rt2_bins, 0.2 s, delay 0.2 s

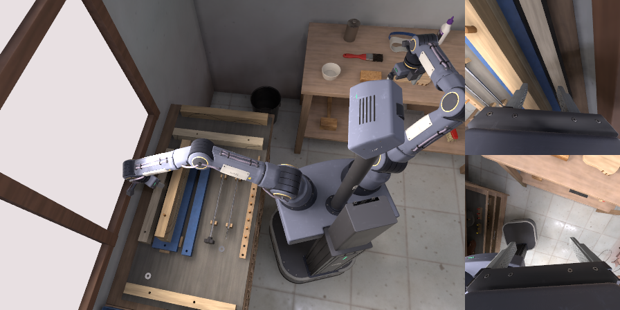R 355 -370 400, 0 0 -100, 0 -100 0, 110. L 268 748 185, 13 -16 -98, 76 66 0, 60. Base. Camera -368 391 1517, 46 -1 -89, -20 -98 -9

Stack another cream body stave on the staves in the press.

0 128 128 128 128 128 128 0 143 130 122 129 128 157 115 128 128 128
